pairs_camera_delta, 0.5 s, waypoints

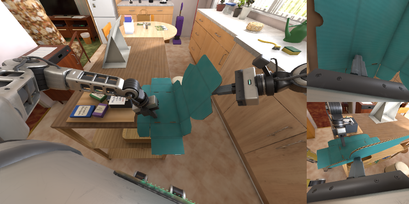R 225 -39 392, -71 9 70, 24 -90 35, 0. L 7 70 526, 43 57 70, 90 -28 -33, 0. Base. Head 19 50. Camera 1305, 0 -64 -77

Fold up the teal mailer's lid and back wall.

R: position x=-67 y=+67 z=+88 rotation rx=-0.2 ry=-0.2 rz=+0.1 grip=+1 | L: position x=-1 y=+7 z=+8 rotation rx=-0.3 ry=-0.6 rz=+0.4 | base forward=+0 left=+0 turn_left=+0.0 | head pan=+0.1 tilt=+0.0
